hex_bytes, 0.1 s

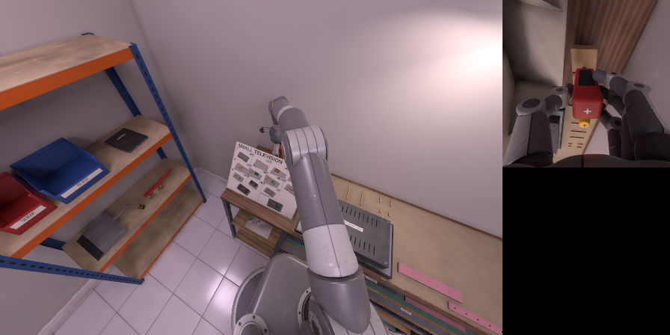R 158 706 676, 11 99 -1, 34 -3 94, 36, tips 0 -31 175, 30 19 178, 0 28 178, -30 5 176. Base. Head 28 52. Camera 1743, 0 79 62, 100 0 0

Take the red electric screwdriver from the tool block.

800800800800800800DB880080080080080080080080080080080380D800800800800800
